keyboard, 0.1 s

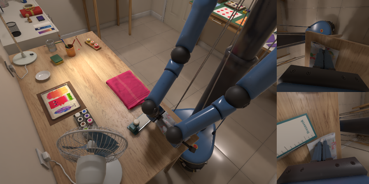R 179 875 544, 41 86 31, 70 -51 50, 7. L 285 874 396, 41 86 30, -70 51 -50, 7. Base. Camera 1656, 4 76 64, 100 -5 0

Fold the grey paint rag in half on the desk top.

R> a1 f1 s1 x1 L> x1
